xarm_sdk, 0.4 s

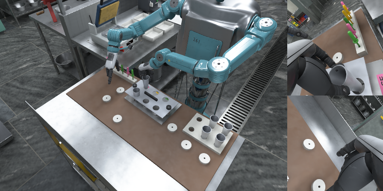R 526 -321 1049, 0 0 -100, 94 33 0, 71, tips 15 -12 123, 15 105 124, 6 43 74. L 385 -203 1000, -1 -1 -100, -38 93 0, 24, tips 15 -19 124, 15 -71 126, 6 -44 63. Base. Camera 1057 378 1798, -51 -45 -73, -65 76 -2
right.set_servo_cartesian([526.1, -321.1, 1049.4, -179.9, 0.1, 109.4])
right.set_gripper_position(630)
right.move_thumb(15.1, -12.1, 122.9)
right.move_index(15.3, 104.7, 124.1)
right.move_middle(5.9, 43.4, 74.0)
left.set_servo_cartesian([384.8, -203.2, 1000.1, -179.8, -0.4, -157.7])
left.set_gripper_position(210)
left.move_thumb(15.2, -18.8, 124.4)
left.move_index(15.4, -70.6, 125.7)
left.move_middle(6.3, -44.3, 62.6)
base.move(0.0, 0.0, 0.0)

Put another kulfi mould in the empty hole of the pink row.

right.set_gripper_position(633)
right.move_thumb(15.2, -11.4, 123.5)
right.move_index(15.1, 106.1, 123.9)
right.move_middle(5.9, 43.4, 73.9)
left.set_servo_cartesian([384.2, -203.5, 958.5, -179.7, -0.4, -157.7])
left.set_gripper_position(77)
left.move_thumb(16.3, -31.3, 122.4)
left.move_index(16.9, -57.8, 122.8)
left.move_middle(6.3, -44.3, 62.5)
base.move(0.0, -0.2, 0.0)
